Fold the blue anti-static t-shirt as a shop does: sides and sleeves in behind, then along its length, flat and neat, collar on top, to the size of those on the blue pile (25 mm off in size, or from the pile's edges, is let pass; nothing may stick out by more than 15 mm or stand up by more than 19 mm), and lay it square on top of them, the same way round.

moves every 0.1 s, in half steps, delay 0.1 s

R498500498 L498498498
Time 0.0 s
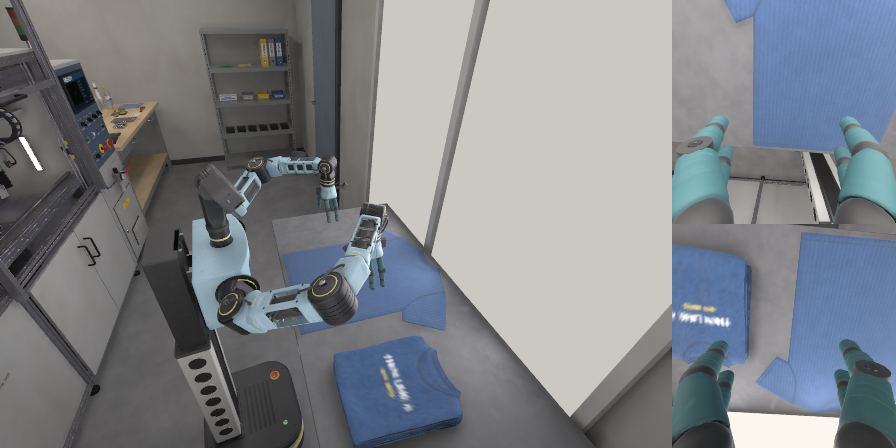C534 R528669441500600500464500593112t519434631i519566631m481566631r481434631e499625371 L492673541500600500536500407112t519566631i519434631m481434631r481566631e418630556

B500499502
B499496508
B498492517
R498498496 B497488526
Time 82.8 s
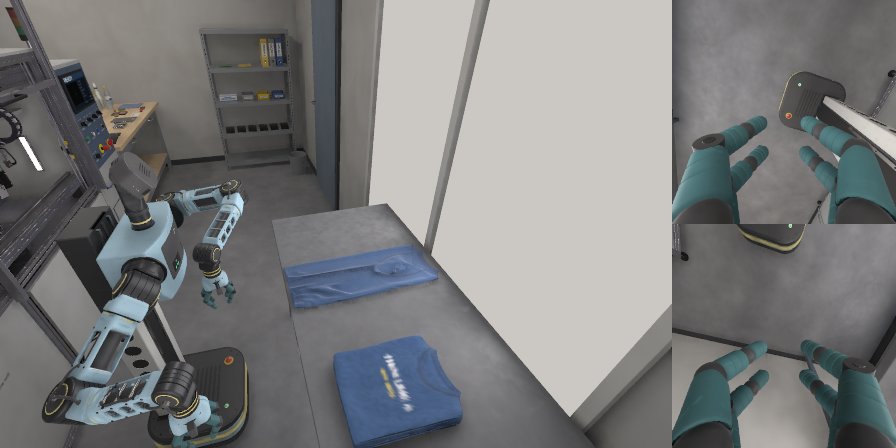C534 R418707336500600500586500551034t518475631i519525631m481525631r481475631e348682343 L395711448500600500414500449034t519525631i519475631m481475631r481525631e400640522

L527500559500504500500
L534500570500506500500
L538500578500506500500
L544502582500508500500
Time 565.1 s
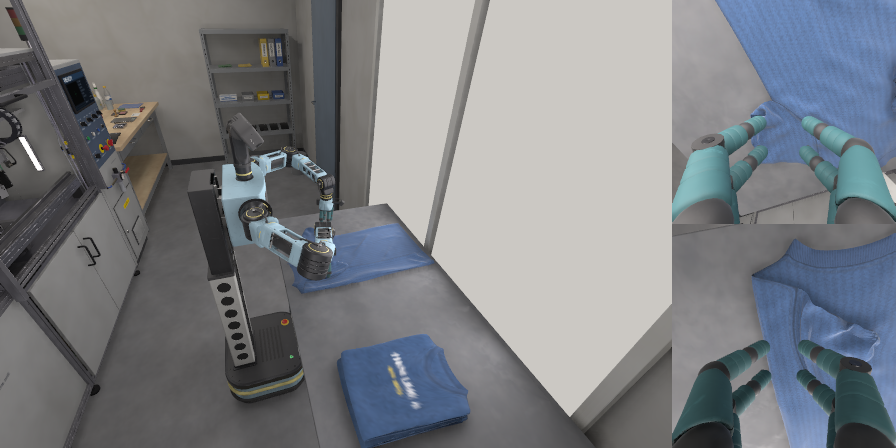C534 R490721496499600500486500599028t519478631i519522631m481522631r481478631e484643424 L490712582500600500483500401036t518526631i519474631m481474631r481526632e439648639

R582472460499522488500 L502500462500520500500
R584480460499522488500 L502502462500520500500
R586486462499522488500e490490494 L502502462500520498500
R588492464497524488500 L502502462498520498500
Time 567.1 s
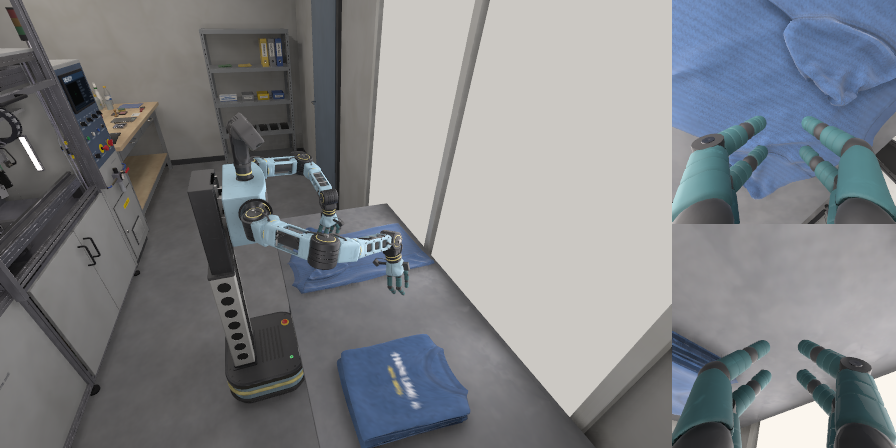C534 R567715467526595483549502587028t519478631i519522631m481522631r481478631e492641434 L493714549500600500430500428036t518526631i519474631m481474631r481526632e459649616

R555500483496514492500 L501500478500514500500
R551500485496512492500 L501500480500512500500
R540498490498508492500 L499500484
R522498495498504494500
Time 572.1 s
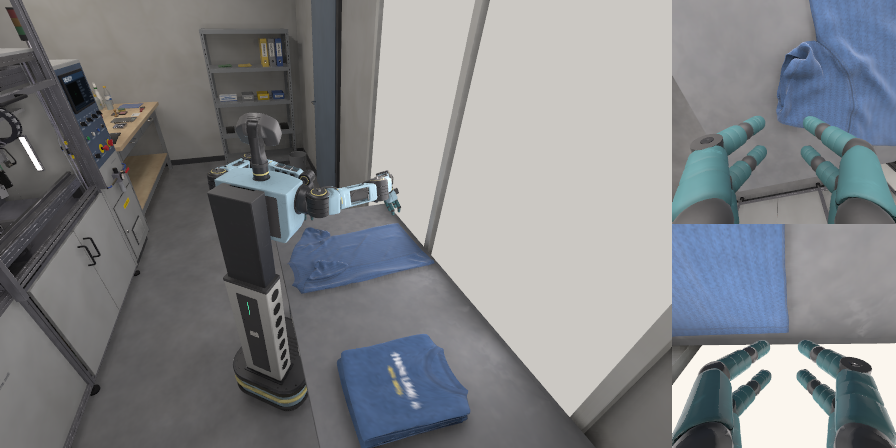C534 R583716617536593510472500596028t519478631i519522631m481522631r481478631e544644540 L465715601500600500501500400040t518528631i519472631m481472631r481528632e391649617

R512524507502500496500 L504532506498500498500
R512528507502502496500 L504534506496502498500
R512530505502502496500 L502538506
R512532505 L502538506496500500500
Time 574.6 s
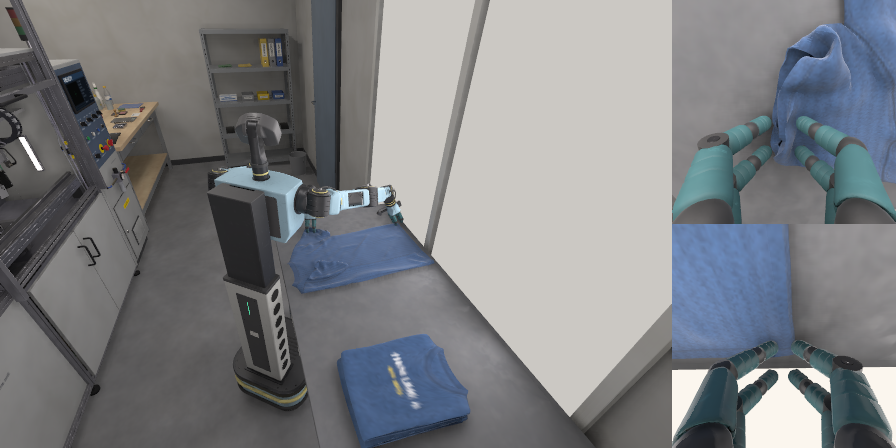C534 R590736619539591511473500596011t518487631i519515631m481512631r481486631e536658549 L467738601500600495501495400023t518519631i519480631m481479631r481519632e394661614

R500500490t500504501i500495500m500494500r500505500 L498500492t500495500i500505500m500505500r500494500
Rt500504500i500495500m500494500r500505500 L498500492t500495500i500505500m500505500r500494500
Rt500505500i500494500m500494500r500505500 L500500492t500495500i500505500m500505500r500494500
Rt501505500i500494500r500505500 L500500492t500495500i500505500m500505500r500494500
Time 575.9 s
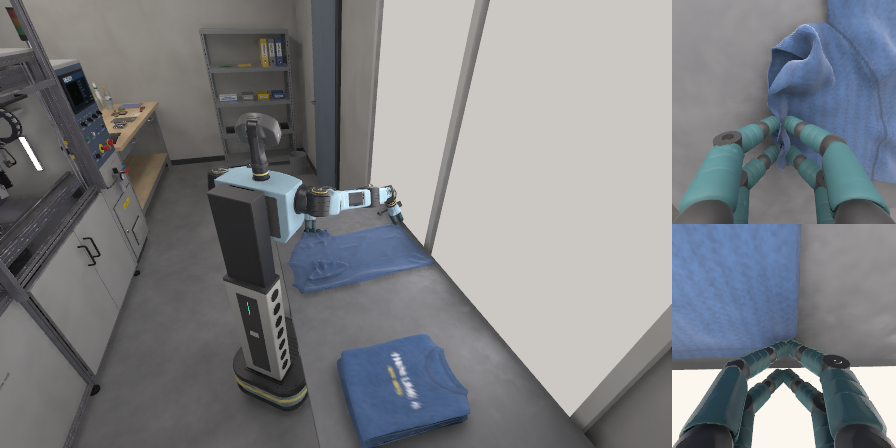C534 R590736618539591511473500596000t518498630i519507632m481504633r481494632e538657547 L467737598500600495501495400000t518506632i519490632m481490632r481506632e395661614

Li500542467
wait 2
R498492498t501522485i500463471m500463469r500536471
R498484500t500504495i500483488m500484487r500516488
R496480502t500482501i500510498m500513498r500488498
R494482504498500500500t500480501i500521499m500524499r500478499
R494484506t500479502r500479501
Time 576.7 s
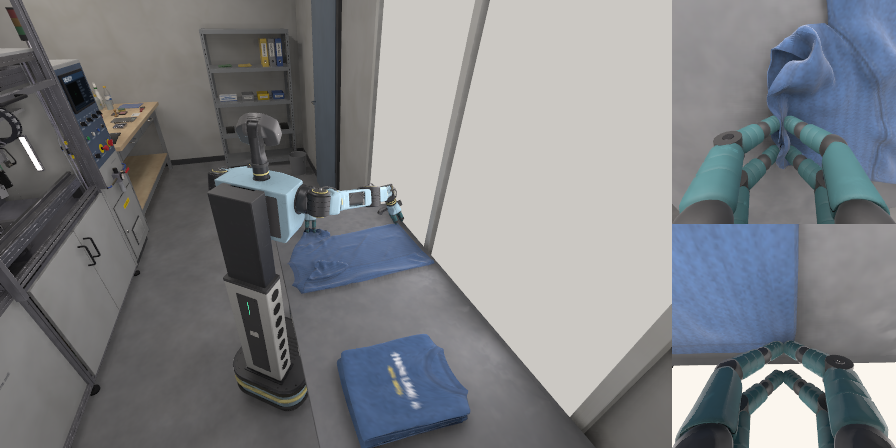C534 R591734618539591511473500596004t518489630i519509630m481508630r481490630e538656547 L467737598500600495501495400000t518506632i519490632m481490632r481506632e395661614

R494486506496500498500i500515501
R494490506t500494500
R494492504496500498500
R494496504
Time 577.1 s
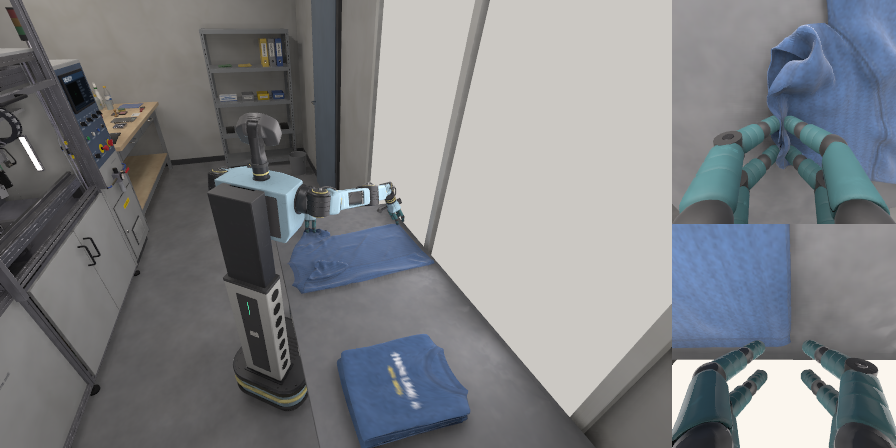C534 R590732619540591509473502596039t518472631i519527631m481527631r481473631e536656549 L467737598500600495501495400000t518506632i519490632m481490632r481506632e395661614

R496500502
R496506500
R498510498
R498512498
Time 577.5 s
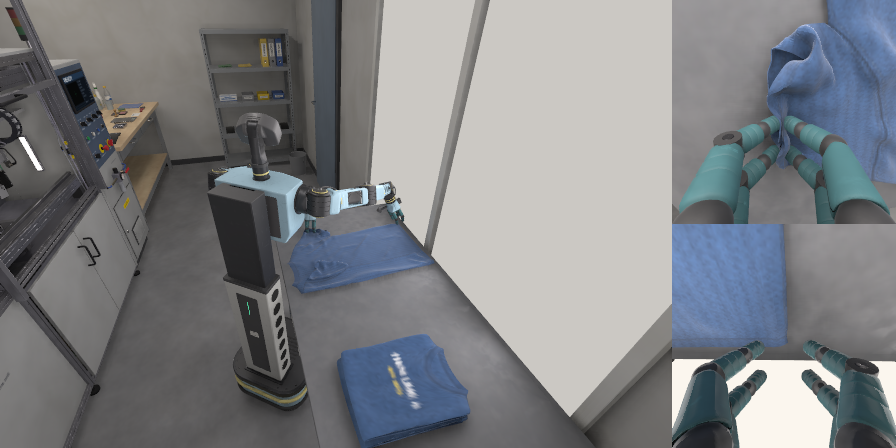C534 R590733620540591508473503596039t518472631i519528631m481528631r481472631e534657551 L467737598500600495501495400000t518506632i519490632m481490632r481506632e395661614

R496512498
R496510498
R496508496
R496506496
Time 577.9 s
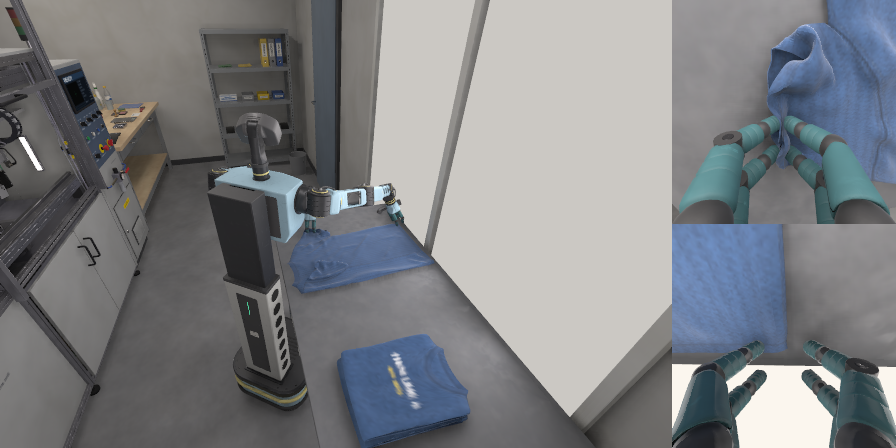C534 R590735620540591508473503596039t518472631i519528631m481528631r481472631e532659553 L467737598500600495501495400000t518506632i519490632m481490632r481506632e395661614

R498504496
hold
hold
hold
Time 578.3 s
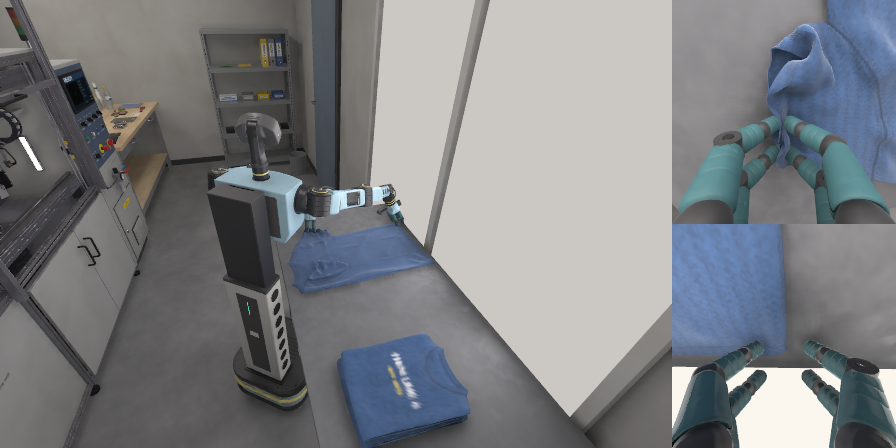C534 R590736620539592508473503596039t518472631i519528631m481528631r481472631e531660554 L467737598500600495501495400000t518506632i519490632m481490632r481506632e395661614

hold
R498502494t500505500i500496501m500495500r500505500
R498502492
R498502490t500505500m500495500r500505500
R499502488498500498500t500505500i500495500m500495500r500505500
R499502488t500505500i500494500m500495500r500505500
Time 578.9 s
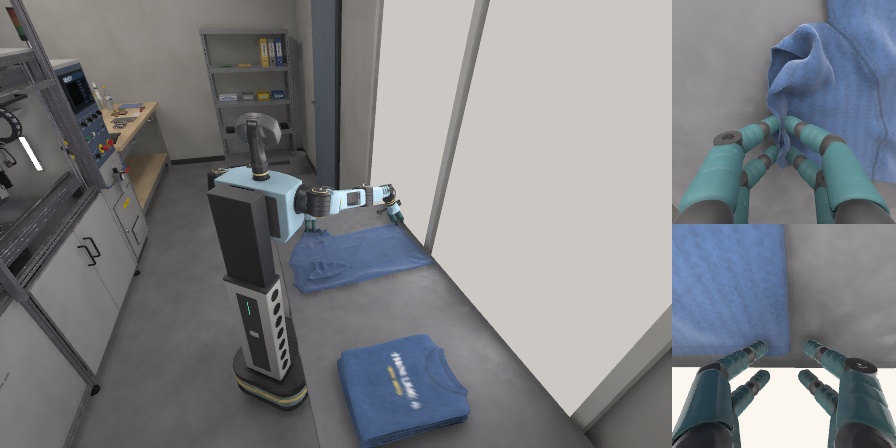C534 R590736620539592509473502596035t518477631i519528631m481523631r481477631e532660553 L467737598500600495501495400000t518506632i519490632m481490632r481506632e395661614

R499502488t500505500m500495500r500505500
R499502488t500505500i500494500m500495500r500505500
R499502488t500505500i500494500m500495500r500505500
R499502488t500505500i500494500m500495500r500505500
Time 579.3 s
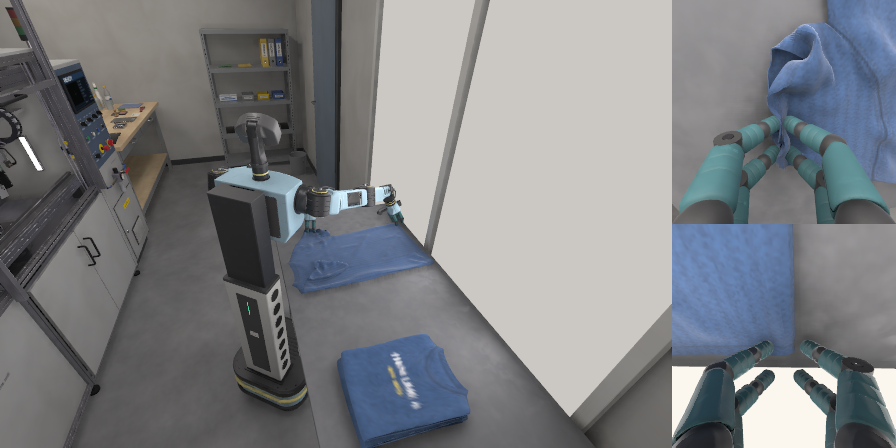C534 R590736619540591508473503596025t518483631i519524631m481518631r481482631e534659551 L467737598500600495501495400000t518506632i519490632m481490632r481506632e395661614

R499502488t500505500i500494500m500495500r500505500
Rt500506500i500494500m500495500r500505500
R500502490t500506500i500494500m500495500r500505500
R500502490t500506500i500494500m500495500r500505500
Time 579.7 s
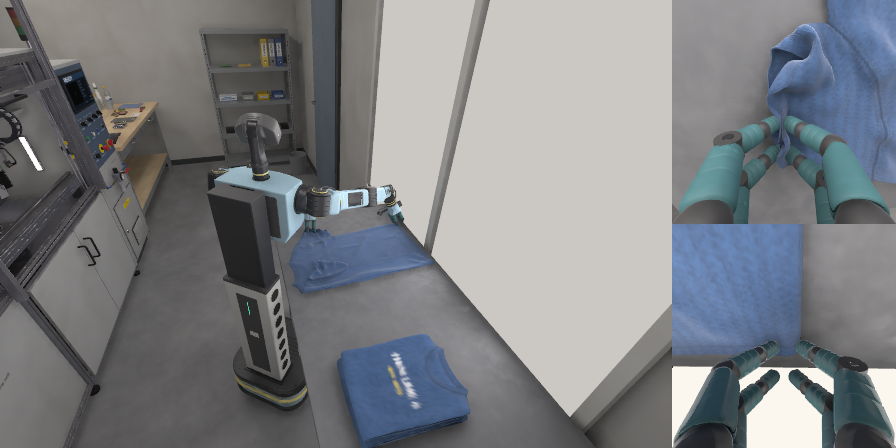C534 R591736618540591508473503596014t518489631i519519631m481512631r481488631e535658550 L467737598500600495501495400000t518506632i519490632m481490632r481506632e395661614

R500502490t500506500i500494500m500495500r500505500
Rt500506500i500494500m500495500r500505500
Rt500506500i500494500m500495500r500505500
Ri500494500m500494500r500506500
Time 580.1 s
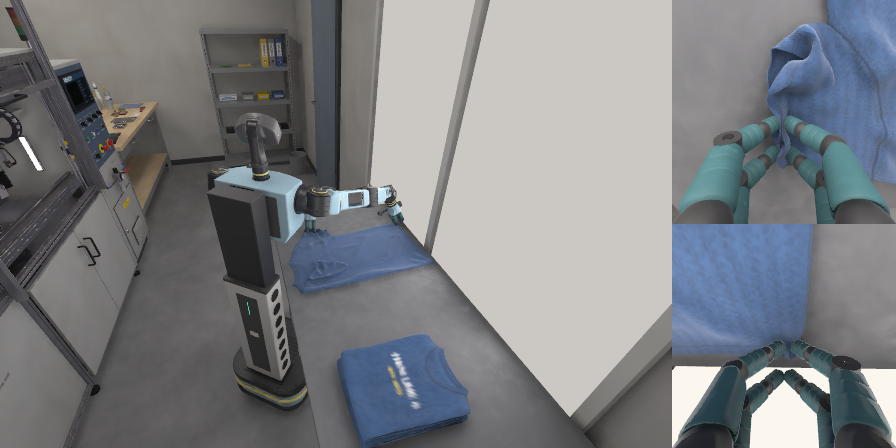C534 R591736617540591508473503596003t518495632i519514632m481507631r481493631e536658549 L467737598500600495501495400000t518506632i519490632m481490632r481506632e395661614

R498504496t500502499i500492499m500493499r500507499
Ri500491499
Ri500491498
Rt500509496i500489495m500488494r500512494
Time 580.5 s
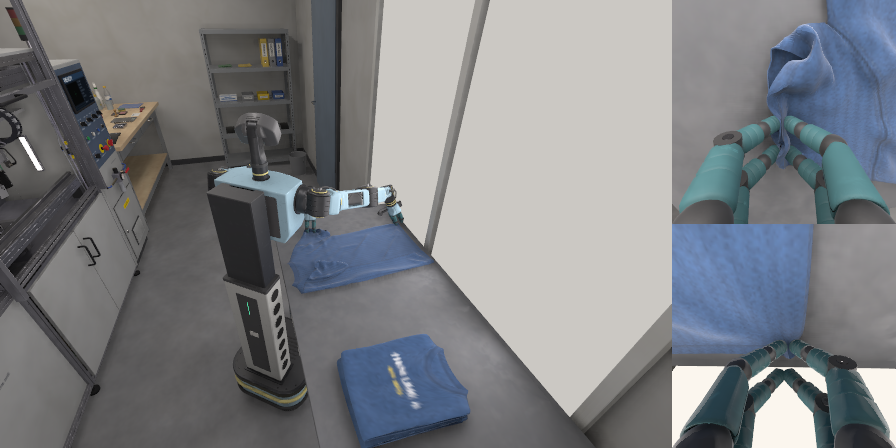C534 R591735617540591508473503596001t518495632i519513633m481506633r481494633e536658549 L467737598500600495501495400000t518506632i519490632m481490632r481506632e395661614

Rt500519489i500473485m500472483r500528483
R500504494t501528482i500462473m500461469r500539469
Rt501529479i500459468m500458464r500542464
Ri500461469
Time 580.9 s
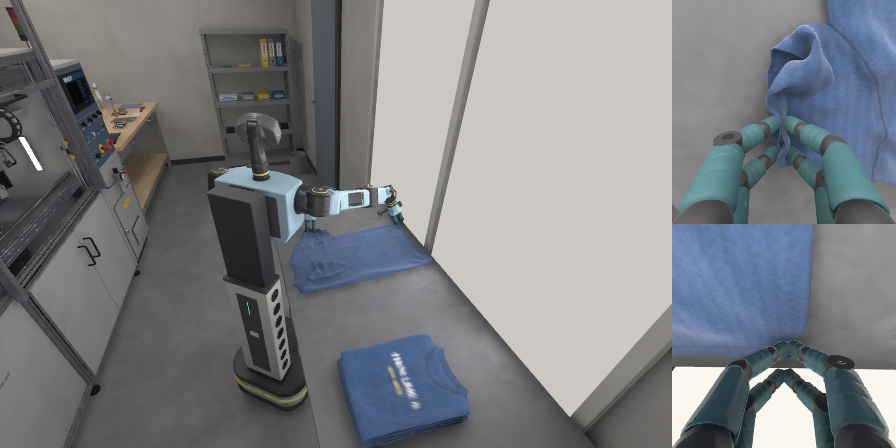C534 R591736617540591508473503596000t518500630i519509631m481505632r481495632e536658549 L467737598500600495501495400000t518506632i519490632m481490632r481506632e395661614

Rt500526481
R498498496
R498494494
R498488494
R498482496t500524483i500463472m500460467r500540467
R498480496t500519488i500469480m500467476r500533476e504484500
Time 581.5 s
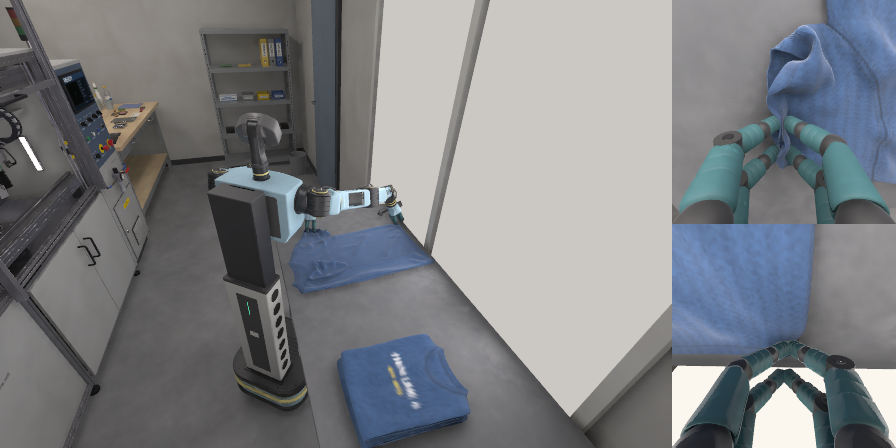C534 R591735616540591508473503596000t518500630i519509631m481505632r481495632e537657548 L467737598500600495501495400000t518506632i519490632m481490632r481506632e395661614

R498480496t500518490i500472483m500469479r500531479
R498482496t500520487i500468479m500466475r500535475
Rt500523485i500465476m500463471r500538471
Rt500496501i500499500m500499499r500501499
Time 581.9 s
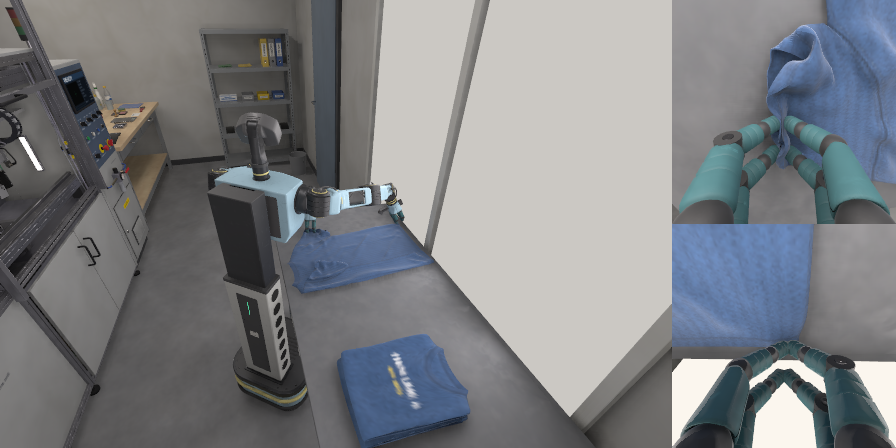C534 R591732616540591508473504596000t518500630i519509631m481505632r481495632e539654547 L467737598500600495501495400000t518506632i519490632m481490632r481506632e395661614

Ri500500501
Ri500500499
Rt501508495i500486493m500485491r500515491
Rt501515491i500477487m500476485r500524485
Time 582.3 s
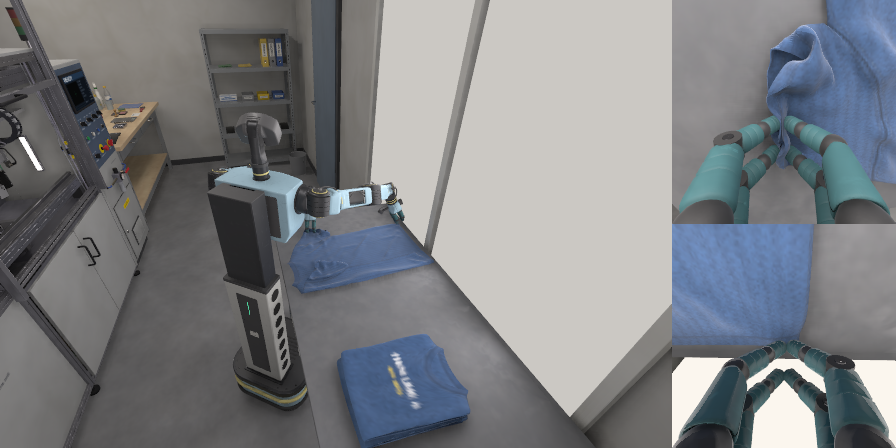C534 R591732616540591508473504596000t518497631i519509631m481506632r481494632e539654547 L467737598500600495501495400000t518506632i519490632m481490632r481506632e395661614

Rt500521486i500468479m500467475r500533475
Ri500469478r500533475
R496496498t500509492i500479486m500479484r500521484
R494496498502500500500t500486500i500504498m500506497r500494497
Rt500472502i500526501m500529500r500471500
R496500498t500469503i500530503m500532502r500468502
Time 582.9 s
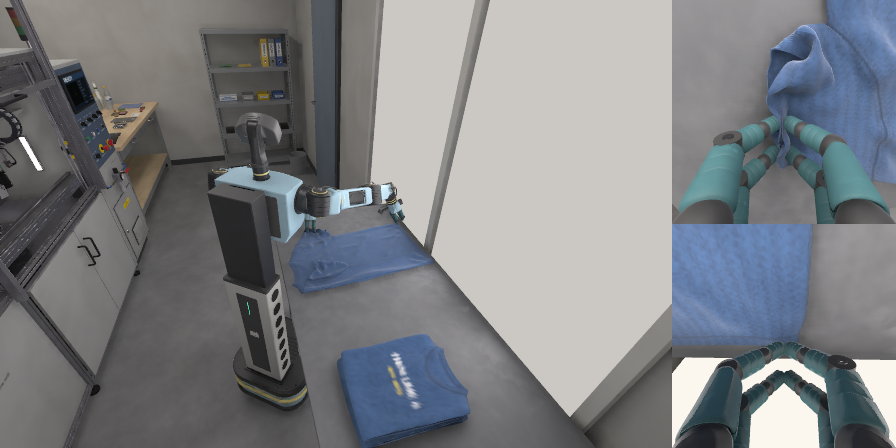C534 R591732616540591508473503596001t518491629i519508628m481507629r481492629e539654546 L467737598500600495501495400000t518506632i519490632m481490632r481506632e395661614

Ri500524502m500525501r500475501
Rt500491500i500511500
Rm500504500r500496500
Ri500501500m500501500r500499500
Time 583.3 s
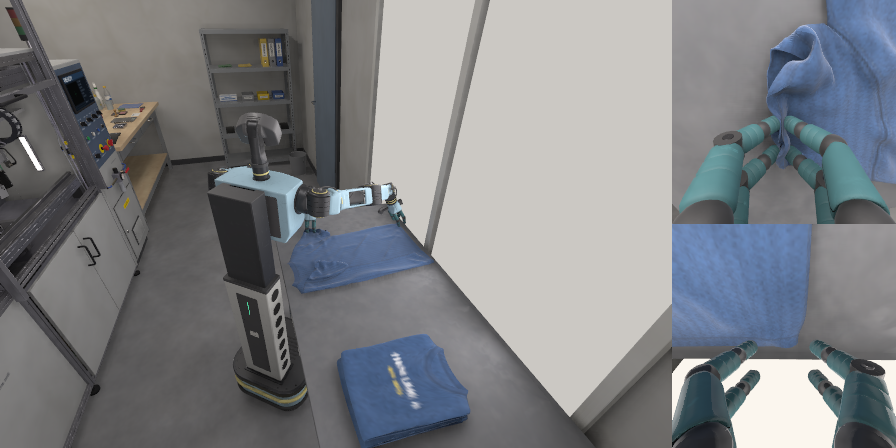C534 R591732616540591509473503596054t518465631i519535631m481536631r481464631e539654546 L467737598500600495501495400000t518506632i519490632m481490632r481506632e395661614

R496500498m500499500r500501500
R496502498t500501500i500499500
R496506498
R496506498m500499500r500501500
R498508498r500501500
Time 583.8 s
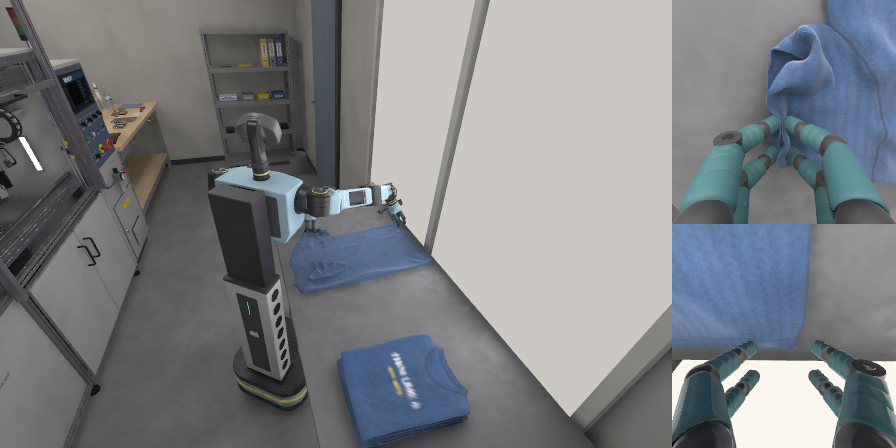C534 R591733616540591509473503596054t518465631i519535631m481536631r481464631e539655546 L467737598500600495501495400000t518506632i519490632m481490632r481506632e395661614

R498508498t500501500i500499500m500499500
R496508498m500499500r500501500
R496508498
R496506498
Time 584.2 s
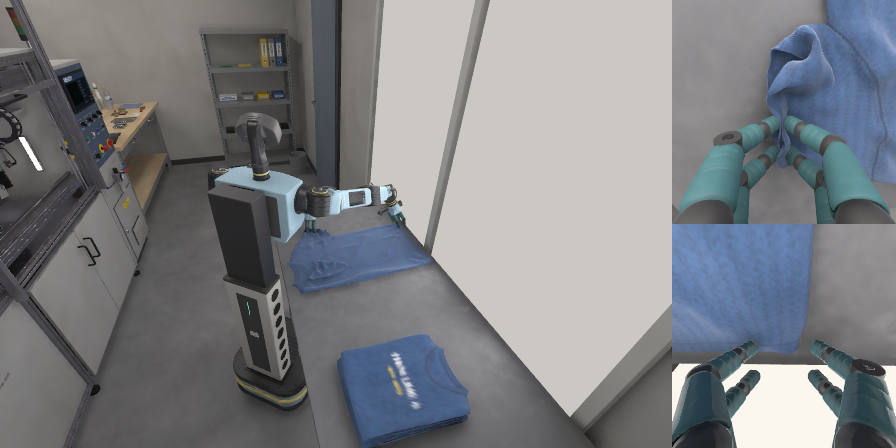C534 R591735616540591508473503596053t518466631i519535631m481535631r481465631e538656547 L467737598500600495501495400000t518506632i519490632m481490632r481506632e395661614

R498506496
hold
hold
Rt500505500i500495500m500495500r500505500
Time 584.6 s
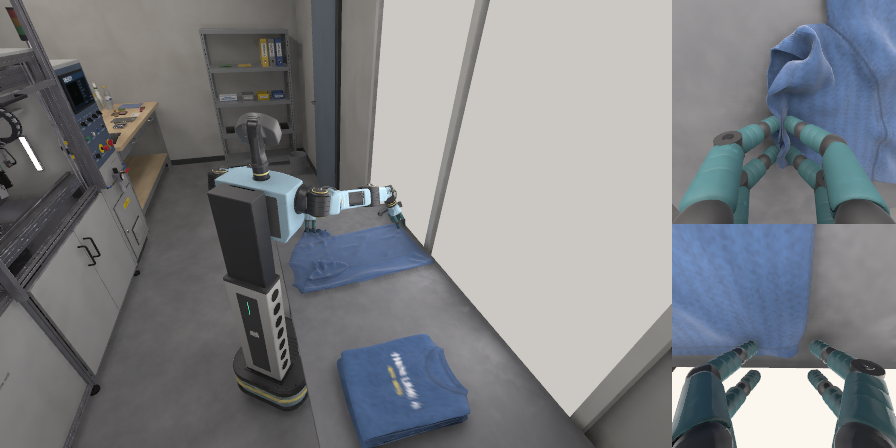C534 R591736616540591509473503596052t518466631i519534631m481535631r481465631e537657547 L467737598500600495501495400000t518506632i519490632m481490632r481506632e395661614

R498500494
R498500492t500505500m500495500r500505500
R500500490t500505500i500495500m500495500r500505500
R500500490t500506500i500495500m500495500r500505500
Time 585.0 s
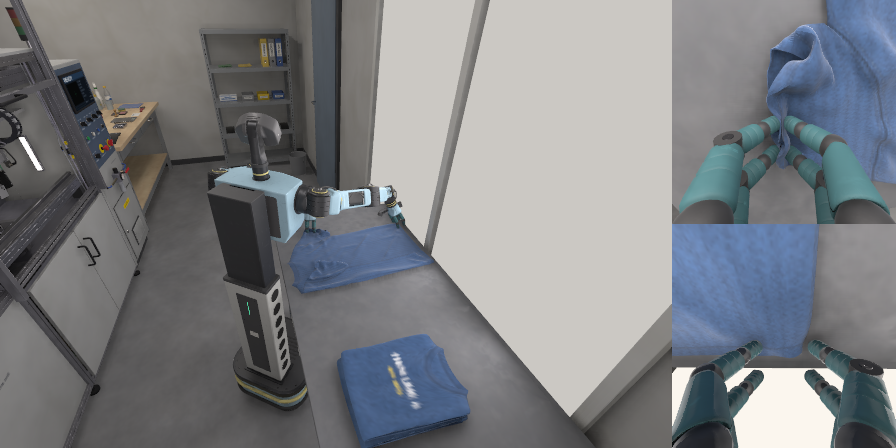C534 R591736616540591509473502596046t518471631i519532631m481531631r481469631e538656547 L467737598500600495501495400000t518506632i519490632m481490632r481506632e395661614

R500500490t500506500i500495500m500495500r500505500
R500500490t500506500i500495500m500495500r500505500
R500500490t500506500i500495500m500495500r500505500
R500500490t500506500i500495500m500495500r500505500
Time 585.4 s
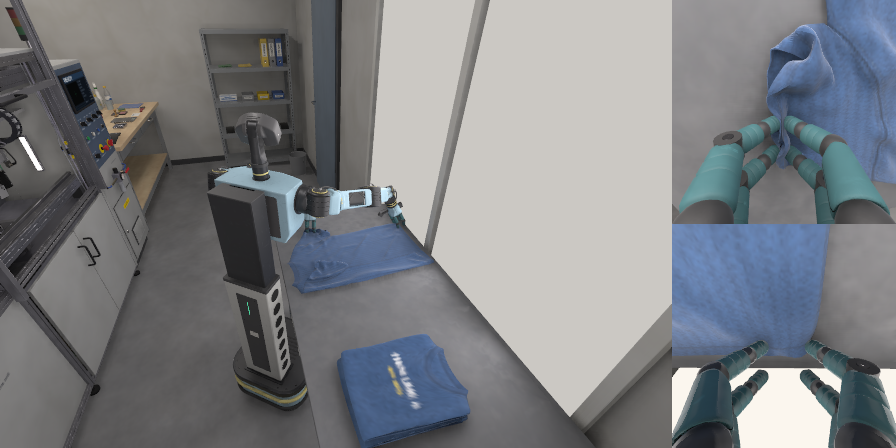C534 R591736615540591509473502596036t518477631i519529631m481525631r481475631e539656546 L467737598500600495501495400000t518506632i519490632m481490632r481506632e395661614

R500500490t500506500i500499500m500495500r500505500
R500500490t500506500i500501500m500495500r500505500
R500500490t500506500m500495500r500505500
R500500492t500506500m500495500r500505500
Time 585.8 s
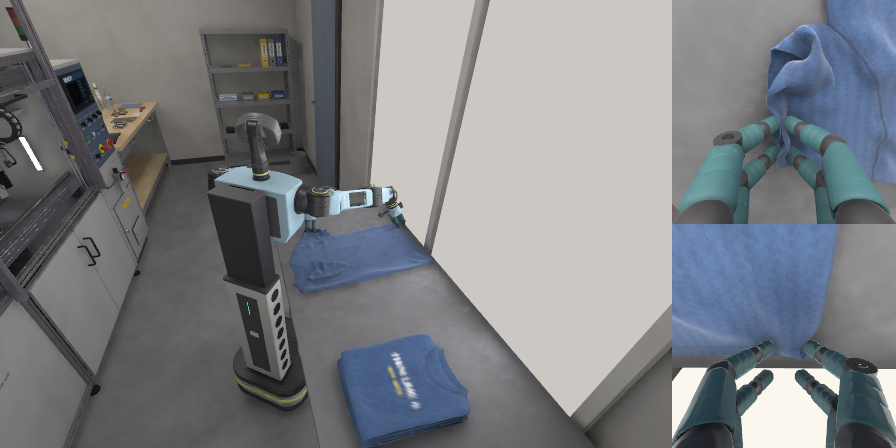C534 R592736613540591509473502596027t518484632i519528631m481519631r481481631e540656544 L467737598500600495501495400000t518506632i519490632m481490632r481506632e395661614

R500500492t500506500m500495500r500505500
R500500492t500506499m500495500r500505500
R500500492t500506499m500495500r500505500
R500500492t500506500m500495500r500505500
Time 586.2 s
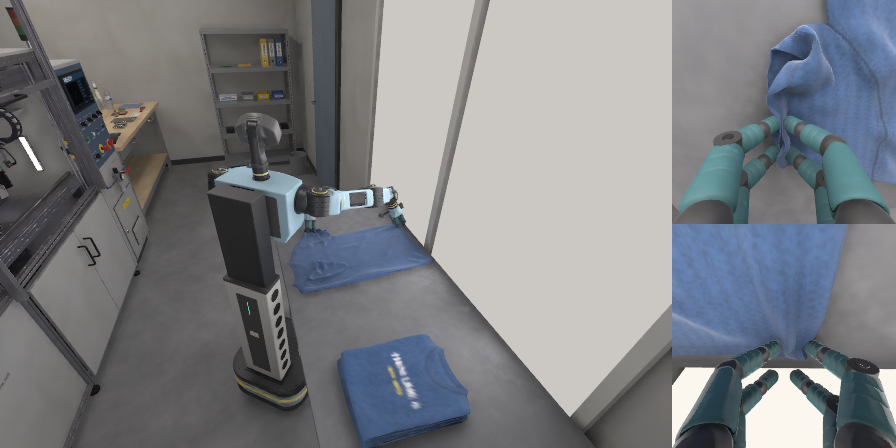C534 R592736612540591509473503596022t518491631i519529631m481513631r481486631e541655543 L467737598500600495501495400000t518506632i519490632m481490632r481506632e395661614

R500500492t500505500m500495500r500505500
Rt500505500m500495500r500505500
Rm500495500r500505500
Rm500495500r500505500
